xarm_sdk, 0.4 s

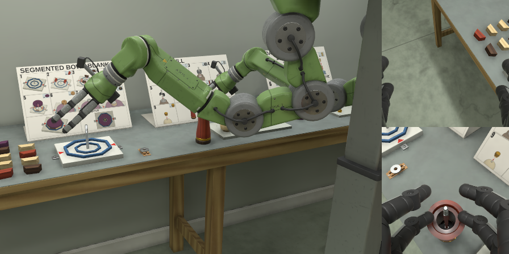R 607 70 160, 55 50 -66, 67 -74 0, 31, tips 18 -23 146, 18 24 147, -18 23 146, -18 -23 146. L 405 636 255, 43 61 -67, 82 -58 0, 126, tips 18 74 147, 18 -74 147, -18 -74 147, -18 74 147. Base. Camera -634 949 603, 78 -52 -34, -55 -83 2
right.set_servo_cartesian([607.5, 69.6, 159.8, 180.0, -48.4, 42.4])
right.set_gripper_position(211)
right.move_thumb(18.4, -23.4, 146.4)
right.move_index(18.4, 23.9, 146.6)
right.move_middle(-18.4, 23.1, 145.9)
right.move_ring(-18.4, -22.6, 145.9)
left.set_servo_cartesian([405.5, 635.8, 255.5, -179.8, -48.1, 54.7])
left.set_gripper_position(850)
left.move_thumb(18.4, 73.9, 146.6)
left.move_index(18.4, -74.0, 146.6)
left.move_middle(-18.4, -74.0, 146.6)
left.move_ring(-18.4, 74.0, 146.6)
base.move(0.0, 0.0, 0.0)

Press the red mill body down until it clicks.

right.set_servo_cartesian([606.9, 68.9, 145.0, 180.1, -48.0, 42.3])
right.set_gripper_position(215)
right.move_thumb(18.4, -23.7, 146.4)
right.move_index(18.4, 24.3, 146.7)
right.move_middle(-18.4, 25.2, 146.8)
right.move_ring(-18.4, -24.7, 147.0)
left.set_servo_cartesian([406.1, 635.9, 255.1, -179.8, -48.1, 54.7])
left.move_thumb(18.4, 74.0, 146.6)
left.move_index(18.4, -74.1, 146.5)
left.move_middle(-18.4, -74.1, 146.5)
left.move_ring(-18.4, 74.1, 146.5)
